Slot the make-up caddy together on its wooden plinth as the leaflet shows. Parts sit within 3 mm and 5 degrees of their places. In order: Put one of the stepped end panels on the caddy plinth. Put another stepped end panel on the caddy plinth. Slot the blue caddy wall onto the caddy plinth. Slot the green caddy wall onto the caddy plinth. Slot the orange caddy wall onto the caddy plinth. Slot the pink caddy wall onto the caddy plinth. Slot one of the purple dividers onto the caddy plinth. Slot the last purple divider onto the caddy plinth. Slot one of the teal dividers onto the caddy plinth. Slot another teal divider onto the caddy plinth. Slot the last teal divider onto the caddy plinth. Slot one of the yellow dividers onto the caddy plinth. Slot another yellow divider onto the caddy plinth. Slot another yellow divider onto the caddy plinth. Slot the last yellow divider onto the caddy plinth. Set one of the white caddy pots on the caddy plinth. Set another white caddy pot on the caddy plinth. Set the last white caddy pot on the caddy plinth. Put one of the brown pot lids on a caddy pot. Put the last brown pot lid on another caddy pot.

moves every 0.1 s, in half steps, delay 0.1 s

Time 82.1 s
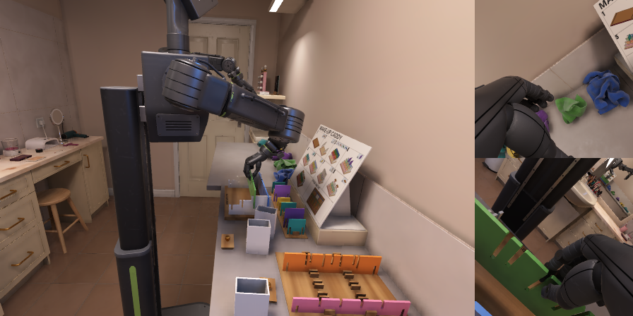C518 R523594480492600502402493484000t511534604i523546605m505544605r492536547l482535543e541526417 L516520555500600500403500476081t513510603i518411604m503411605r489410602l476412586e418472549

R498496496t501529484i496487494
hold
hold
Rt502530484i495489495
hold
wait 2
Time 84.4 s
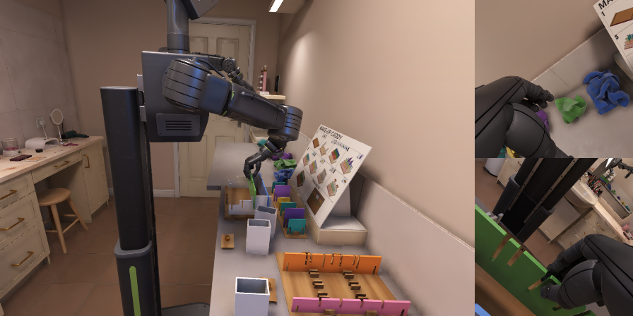C518 R523594480493600498401493485000t512533604i518546605m505544605r492536547l482535543e540525419 L516520555500600500403500476081t513510603i518411604m503411605r489410602l476412586e418472549

Ri499483491
hold
Rt503531483i498485492
Ri497486493
hold
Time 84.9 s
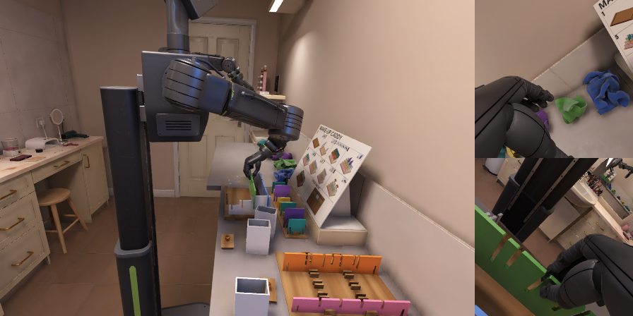C518 R522594480493600499401493485000t513533605i518545605m505544605r492536547l482535543e541525419 L516520555500600500403500476081t513510603i518411604m503411605r489410602l476412586e418472549

Ri500483491
R497502499498502501500
R498506501496502500500e492496517
R498510501493500499500i499485493e488496526
R498510501493500499500e487494528
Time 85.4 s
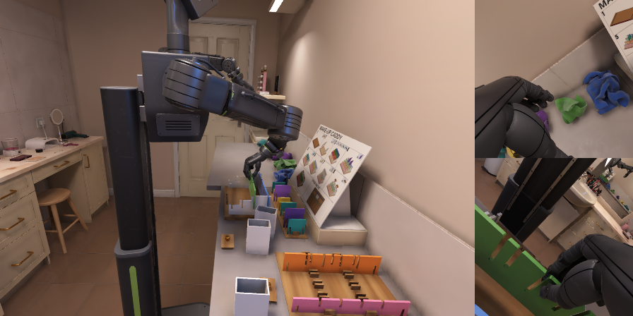C518 R522595480493600497401493485000t513533605i518545604m505544605r492536547l482535543e540525420 L516520555500600500403500476081t513510603i518411604m503411605r489410602l476412586e418472549

R498510501e488498526
R497512499496500500500t502531483i500483492
R498512496
R498514496
R498514496i499485492
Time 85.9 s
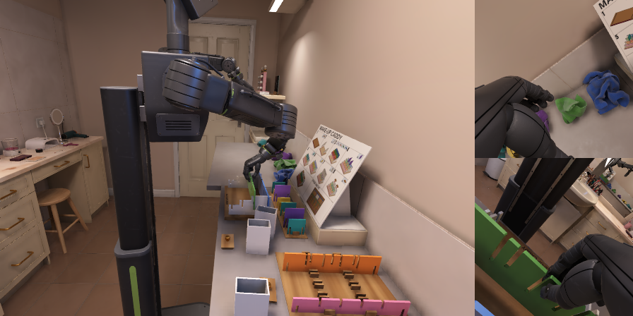C518 R522597481493600494401492485000t512533604i518545605m505544605r492536547l482535543e538524423 L516520555500600500403500476081t513510603i518411604m503411605r489410602l476412586e418472549

R498514496
R498514496
R498516496i498486493
R498516496
R498516496i497487494
